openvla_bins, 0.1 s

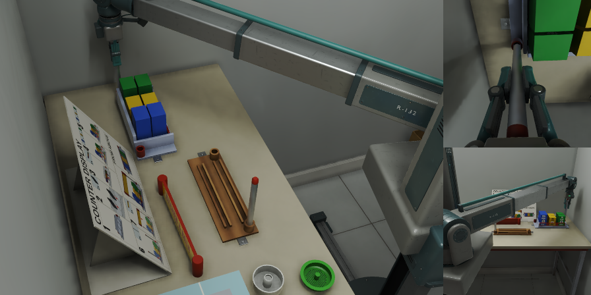R -323 -271 1577, -4 70 71, 35 68 -65, 14. Base. Camera 1963, 4 -70 -71

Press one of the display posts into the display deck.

128 132 132 128 128 128 0 128 128 128
